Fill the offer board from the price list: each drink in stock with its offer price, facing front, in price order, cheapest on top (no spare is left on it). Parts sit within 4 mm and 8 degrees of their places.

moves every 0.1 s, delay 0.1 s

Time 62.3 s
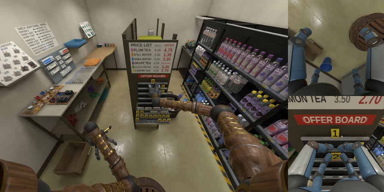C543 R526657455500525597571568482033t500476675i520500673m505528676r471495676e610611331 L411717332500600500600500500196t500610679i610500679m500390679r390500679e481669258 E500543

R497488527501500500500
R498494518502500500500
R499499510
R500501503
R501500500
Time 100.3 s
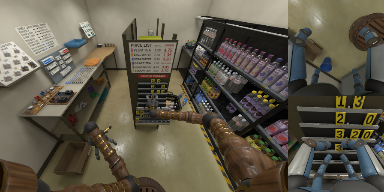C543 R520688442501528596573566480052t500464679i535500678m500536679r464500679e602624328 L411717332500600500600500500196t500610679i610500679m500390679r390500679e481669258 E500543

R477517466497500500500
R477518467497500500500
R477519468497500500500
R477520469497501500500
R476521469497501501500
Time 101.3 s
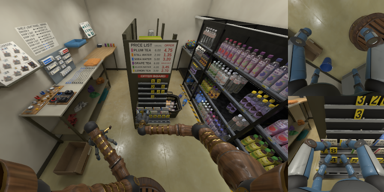C543 R496710410500539592571565473052t500464679i536500679m500536679r464500679e589640321 L411717332500600500600500500196t500610679i610500679m500390679r390500679e481669258 E500543

R494510496497500500500
R498504499
hold
hold
hold
hold
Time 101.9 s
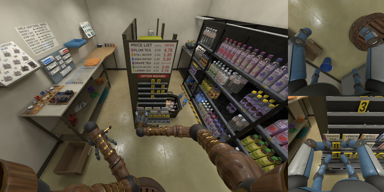C543 R494714408500542591571564470052t500464679i536500679m500536679r464500679e586643320 L411717332500600500600500500196t500610679i610500679m500390679r390500679e481669258 E500543

R501500500
hold
R501499499
hold
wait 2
R500503505
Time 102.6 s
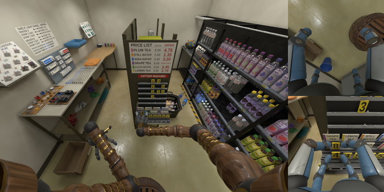C543 R494714408500542591571564470052t500464679i536500679m500536679r464500679e586643320 L411717332500600500600500500196t500610679i610500679m500390679r390500679e481669258 E500543

R500506511500500501500
R500506510
R499504506t500503500i498500500m500497500r503500500
R499503502t500502499m500497499r502501499
Rt500505498i494500498m500493497r505501498
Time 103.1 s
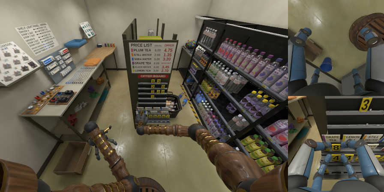C543 R494717413500542591570565470050t500466679i535500679m500535679r467499678e584643321 L411717332500600500600500500196t500610679i610500679m500390679r390500679e481669259 E500543

Rt500504498i493500497m500493497r505502497
R501502499500500499500t500504499m500493498r505502499
Rt500503499i495500498m499492497r505503498
Rt500503499i496500499m498492497r506504498
R500499497503500500500i496500499m498491496r506504497
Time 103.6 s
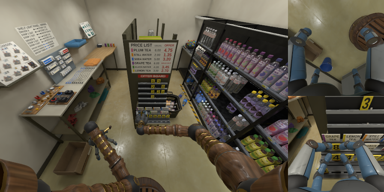C543 R494718413500543590570564470041t500471677i527500676m502531678r471496677e584643321 L411717332500600500600500500196t500610679i610500679m500390679r390500679e481670259 E500543

R500496496505500500500t500503499i496500499m498490496r508504497
R500491496506500499500i496500498m497490495r509504496
R500485496505500499500t500503499i496500498m497489495r509505496
R501478497
R501471499502500500500t500501499
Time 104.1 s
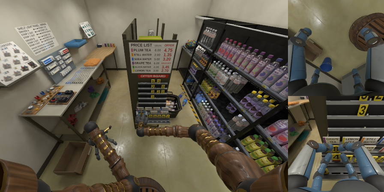C543 R494713411500536593571566475035t500475675i521500673m504529677r472494676e584643320 L411717332500600500600500500196t500610679i610500679m500390679r390500679e481669258 E500543

R504464502
R507460504501500500500
R512459508502500500500
R516461511
R521466515
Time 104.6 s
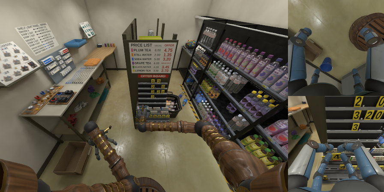C543 R498693414500534594571567476034t500476674i520500673m505529677r472494676e593636323 L411717332500600500600500500196t500610679i610500679m500390679r390500679e481669258 E500543

R526472520502500500500
R529481524
R530489527502500500500
R530498529
R529506530501500500500
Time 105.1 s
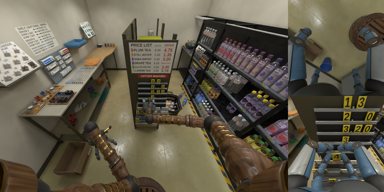C543 R514683429500531595571567478034t500475674i520500673m505529677r472494676e605626325 L411717332500600500600500500196t500610679i610500679m500390679r390500679e481669258 E500543

R525512531501500500500
R521516530501500500500
R515518526502500500500
R508518521
R503514513
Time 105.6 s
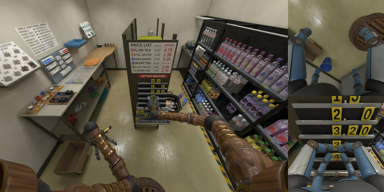C543 R524691443500529596571568479034t500475674i520500673m505529677r472494676e605625325 L411717332500600500600500500196t500610679i610500679m500390679r390500679e481669258 E500543

R501508507501500500500
R499503502
hold
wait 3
R499500499
hold
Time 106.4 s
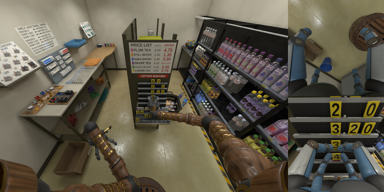C543 R525694447500528596570568480034t500475674i520500673m505529677r472494676e602627326 L411717332500600500600500500196t500610679i610500679m500390679r390500679e481669258 E500543

R498499498
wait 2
R500499499
hold
R501499500499500502500
R502498501498500506500
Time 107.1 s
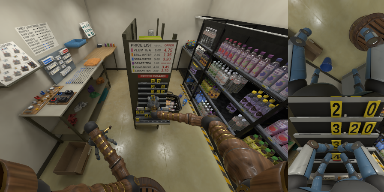C543 R525694446500528596570568480034t500475674i520500673m505529677r472494676e602627326 L411717332500600500600500500196t500610679i610500679m500390679r390500679e481669258 E500543

R502499501498500506500
R500502501
R499504500
R499504499
R500505499
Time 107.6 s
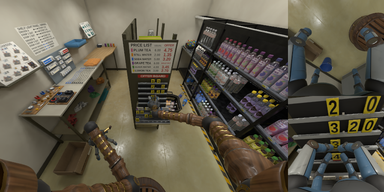C543 R525695447498531595566572478034t500475674i520500673m505529677r472494676e602628325 L411717332500600500600500500196t500610679i610500679m500390679r390500679e481669258 E500543

R500507499
R500505499
R500502499
hold
hold
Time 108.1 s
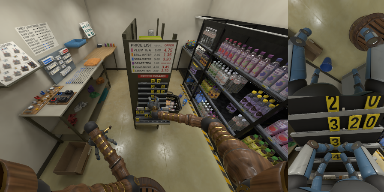C543 R525698447498531595566572478032t500476674i520500673m505527676r473493676e601629325 L411717332500600500600500500196t500610679i610500679m500390679r390500679e481669258 E500543

hold
Rm496492496r508504496
R500498499t500499501i502500501m496494497r506504497
R500497497t500494502i508500503m496500500r500504500
R500496494t500490504i514500505m496507502r493504502
R499495490t500491504i513500505m496508503r492504503
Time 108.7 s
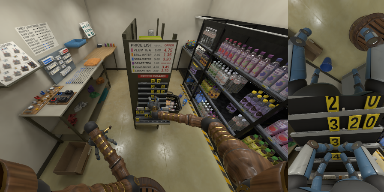C543 R525698447498531595566572478034t500474675i522500674m505528676r473493676e602629325 L411717332500600500600500500196t500610679i610500679m500390679r390500679e481669258 E500543

R496496483t500494502m495508502r492505502
R493499475499500499500m498504502
R488505466498500498500m499501500r498503500
R483509461i501500500r500501500
R479513458499500498500
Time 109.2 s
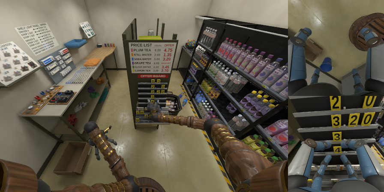C543 R522698436498532595567571477052t500464679i535500679m500536679r464500679e605630322 L411717332500600500600500500196t500610679i610500679m500390679r390500679e481669258 E500543

R477516457499500498500
R476519457498500498500
R477520461e486520489
R480520468499500498500e485518490
R484518477499500498500
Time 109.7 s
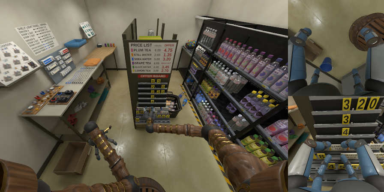C543 R511707414499535594569568475052t500464679i536500679m500536679r464500678e601639316 L411717332500600500600500500196t500610679i610500679m500390679r390500679e481669258 E500543

R490513487498500498500
R495510494
R498505499
hold
R500499499
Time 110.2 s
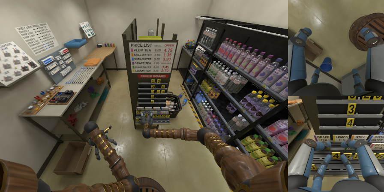C543 R506715408500537593571566474052t500464679i536500679m500536679r464500678e596644315 L411717332500600500600500500196t500610679i610500679m500390679r390500679e481669258 E500543

hold
hold
hold
R500503505500500499500
R500506510
R499506510
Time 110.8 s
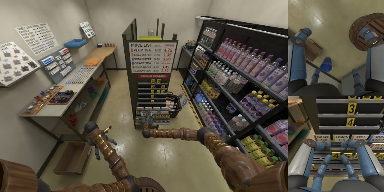C543 R506716410500537593571565474052t500464679i536500679m500536679r464500678e595644315 L411717332500600500600500500196t500610679i610500679m500390679r390500679e481669259 E500543

R499503507t500502500i498500500m500498500r502500500
R500501503t500504500i496500500m500496500r504500500
R500500499t500504500i495500500m500496500
R500501499t500504500i495500500m500501500r504500500
R500501499t500504500i495500500m500502500r499500500
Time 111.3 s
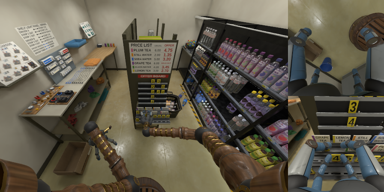C543 R506717412500537593571565474046t500468679i533500679m500533679r466500679e593644316 L411717332500600500600500500196t500610679i610500679m500390679r390500679e481669258 E500543

Rt500500499i499500500m500499500r501500500
R500500499t500502499i496500498m500493498r505501498
R500498497502500500500t500503498i495500497m500491497r508500497
R500495496504500500500i495500497r507501497
R500491496505500500500t500503499i496500498m498492497r508502497
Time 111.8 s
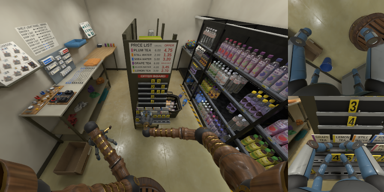C543 R506718412500536593571565475041t500471677i527500677m502532678r469498678e593644315 L411717332500600500600500500196t500610679i610500679m500390679r390500679e481669258 E500543

R500486496504500500500t500502499i496500498m497492497r508503497
R500479497503500500500t500502499i496500498m497491496r509503496
R502471500t500502499i496500498m497490496r509503496
R506462504502500500500t500503499i496500499m496489496r510504496
R510456508t500503499i496500499m496489495r511504495
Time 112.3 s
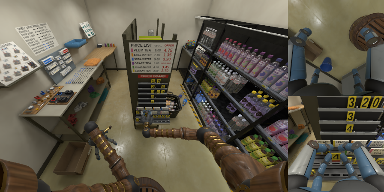C543 R506708411500531595571567478034t500475676i521500674m504529677r471496677e597642316 L411717332500600500600500500196t500610679i610500679m500390679r390500679e481669258 E500543

R514456512i497500499m495489495
R518458516502500500500
R523462521
R526467524
R529472528502500500500
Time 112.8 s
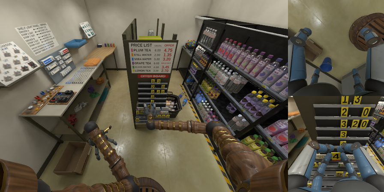C543 R515686419500528596571568480029t500478675i517500673m506527677r472494677e608631320 L411717332500600500600500500196t500610679i610500679m500390679r390500679e481669258 E500543

R530478530502500500500
R531484532e514485501
R531489534501500500500
R530496537502500500500
R527503537
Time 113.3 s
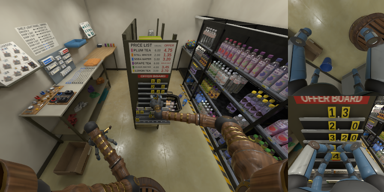C543 R533675438500526597571568482029t500478675i517500673m506527677r472494677e618620321 L411717332500600500600500500196t500610679i610500679m500390679r390500679e481669258 E500543

R519508531501500500500
R512510524501500500500
R505509515501499500500
R500507508501499500500
R498504502501500500500
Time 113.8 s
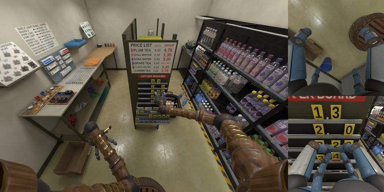C543 R541680452500524597571568483029t500478675i517500673m506527677r472494677e615620323 L411717332500600500600500500196t500610679i610500679m500390679r390500679e481669258 E500543

hold
hold
R500501499500500501500
R501504500499500503500
R501504500
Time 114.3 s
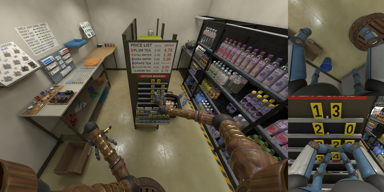C543 R541681453500523597571569484029t500478675i517500673m506527677r472494677e614621323 L411717332500600500600500500196t500610679i610500679m500390679r390500679e481669258 E500543

R500504501
R498504500
R498504499
R499505499
R500506499
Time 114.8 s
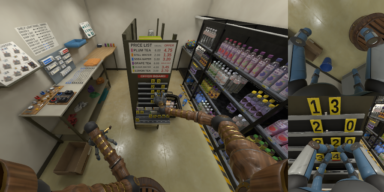C543 R541684454499524597569570483029t500478675i517500673m506527677r472494677e613623323 L411717332500600500600500500196t500610679i610500679m500390679r390500679e481669258 E500543

R500504498
hold
hold
R499499499
Rm496491496r510504496
